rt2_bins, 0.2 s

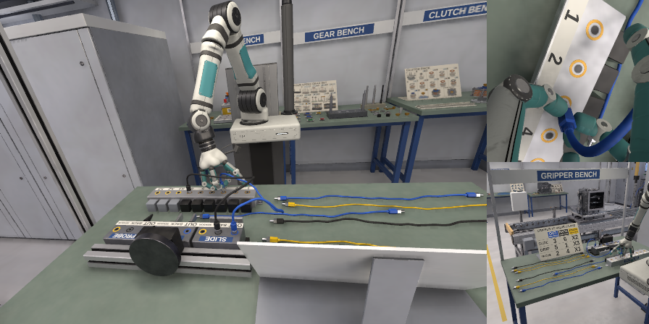R 468 -104 64, 20 23 -95, 84 -54 4, 11, tips 0 -15 132, 88 -29 145, 7 10 131, -4 13 132, -95 -31 143. Base. Camera 1152 87 473, -90 -14 -41, -10 99 -11

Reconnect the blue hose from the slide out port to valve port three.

0 128 128 128 121 132 126 255 128 128 128 128 128 128 128 128 128 128 128 128 128 128 128 128 128 128
